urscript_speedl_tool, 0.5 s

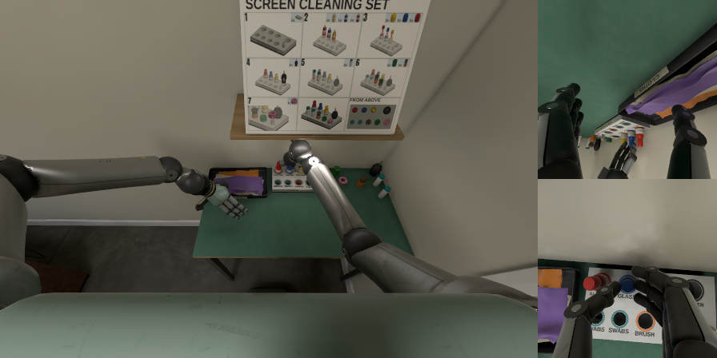R 103 688 584, -3 87 49, 99 -4 14, 17, tips 0 -18 145, 23 15 146, 0 17 147, -23 16 146. L -148 691 389, 39 89 23, -52 1 85, 126, tips 0 75 145, 23 -74 147, 0 -74 147, -23 -74 147. Base. Head 0 54. Camera 785, 0 81 58, 100 0 0

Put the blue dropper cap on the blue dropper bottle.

speedl(in_tool([0.000, 0.000, 0.000, 0.00, -0.01, 0.00]), a=5) # right
rq_move(218) # right
set_thumb([0.000, -0.008, 0.001]) # right
set_index([0.000, 0.003, 0.001]) # right
set_middle([0.000, 0.013, 0.003]) # right
set_ring([0.000, 0.000, 0.000]) # right
speedl(in_tool([0.000, 0.000, 0.000, 0.00, 0.00, 0.00]), a=5) # left
rq_move(0) # left
set_thumb([0.000, 0.000, 0.000]) # left
set_index([0.000, 0.000, 0.000]) # left
set_middle([0.000, 0.000, 0.000]) # left
set_ring([0.000, 0.000, 0.000]) # left
set_base([0.000, 0.000, 0.000])
set_head([0.00, 0.00])
